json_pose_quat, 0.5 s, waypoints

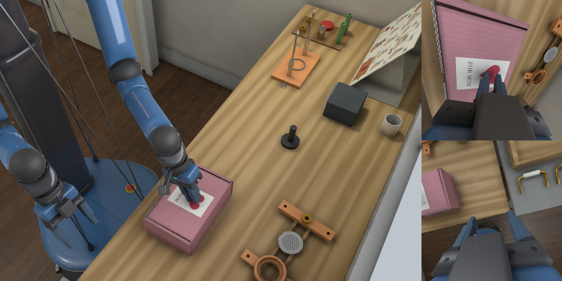R 428 -270 184, 43 0 -90, 0 -100 0, 70. L 562 11 98, 34 3 -94, 93 9 35, 14. Base. Camera 964 -464 1146, -36 50 -79, 81 59 1
{"right": {"position": [0.428, -0.270, 0.184], "rotation": [0.001, 0.976, 0.001, 0.218], "gripper": 0.070}, "left": {"position": [0.562, 0.011, 0.098], "rotation": [0.119, 0.662, 0.729, 0.130], "gripper": 0.014}, "base": [0.000, 0.000, 0.000]}

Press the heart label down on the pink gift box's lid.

{"right": {"rotation": [0.003, 0.976, 0.002, 0.218]}, "left": {"position": [0.524, 0.008, 0.095], "rotation": [0.119, 0.662, 0.728, 0.133]}, "base": [0.000, 0.001, 0.000]}
